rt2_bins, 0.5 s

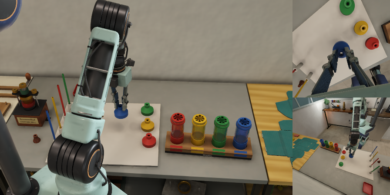R 455 289 149, 0 1 -100, 32 -95 -1, 23. Base. Camera -258 -501 1058, 57 52 -64, 65 -76 -3

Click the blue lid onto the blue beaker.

0 169 54 170 129 127 113 231 128 128 128
